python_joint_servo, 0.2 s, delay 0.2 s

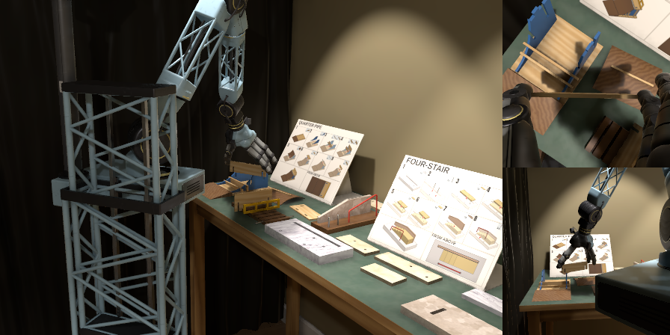R joints 48 25 45 136 78 -17 4, 620 -79 989, 46 -6 -88, -9 -100 2, 152, tips 0 -92 176, 30 104 172, 0 89 179, -30 105 172. Torso joints 536. Camera -1328 -897 1505, 90 37 -25, 38 -92 1
arm.servo_j([0.838, 0.443, 0.789, 2.376, 1.355, -0.296, 0.063])
arm.gripper.move(0.152)
arm.move_thumb(0.000, -0.092, 0.176)
arm.move_index(0.030, 0.104, 0.172)
arm.move_middle(0.000, 0.089, 0.179)
arm.move_ring(-0.030, 0.105, 0.172)
torso.move(0.536)

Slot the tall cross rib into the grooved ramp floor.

arm.servo_j([0.632, 0.536, 0.783, 2.230, 1.582, -0.568, 0.232])
arm.gripper.move(0.144)
arm.move_thumb(0.000, -0.088, 0.178)
arm.move_middle(0.000, 0.083, 0.181)
